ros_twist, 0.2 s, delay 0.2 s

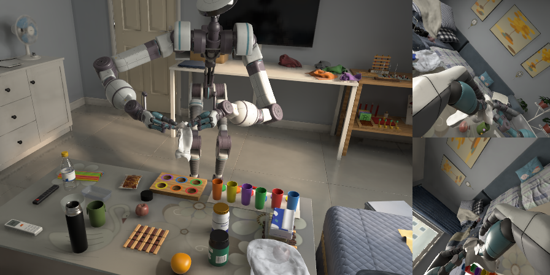R 737 -229 395, 17 96 -20, 98 -17 1, 13, tips 22 35 153, 23 82 155, 9 54 93. L 727 -143 396, 30 -94 -17, -95 -31 -1, 0, tips 22 -49 154, 25 -67 156, 9 -56 79. Camera 2145 -167 967, -91 7 -41, 6 100 3

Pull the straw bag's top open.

right_twist: {linear: {x: 0.002, y: -0.004, z: 0.019}, angular: {x: -0.25, y: 0.03, z: 0.09}}
right_gripper: {position: 0.013}
right_thumb: {thumb_x: 0.000, thumb_y: 0.000, thumb_z: 0.000}
right_index: {index_x: 0.000, index_y: 0.000, index_z: 0.000}
right_middle: {middle_x: 0.000, middle_y: 0.000, middle_z: 0.000}
left_twist: {linear: {x: 0.000, y: 0.000, z: 0.000}, angular: {x: 0.00, y: 0.00, z: 0.00}}
left_gripper: {position: 0.000}
left_thumb: {thumb_x: 0.000, thumb_y: 0.000, thumb_z: 0.000}
left_index: {index_x: 0.000, index_y: 0.000, index_z: 0.000}
left_middle: {middle_x: 0.000, middle_y: 0.000, middle_z: 0.000}
